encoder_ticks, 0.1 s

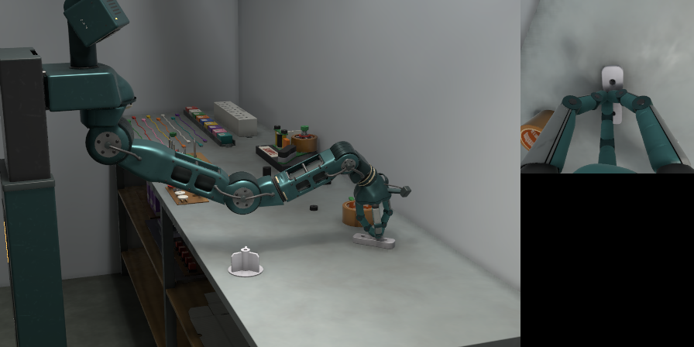R joints 15 60 56 21 -69 156, 734 -130 834, 19 3 -98, -97 -17 -19, 0, tips 0 -8 152, 7 4 152, -6 4 152. Torso joints 473. Base. Camera -215 -1797 1526, 34 90 -27, 94 -35 0
2223,2725,2688,2283,1264,3819,0,0,-8,152,7,4,152,-6,4,152,473,0,0,2048

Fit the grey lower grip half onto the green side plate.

2221,2721,2716,2269,1219,3833,0,0,-5,150,3,2,150,-3,1,150,473,0,0,2048
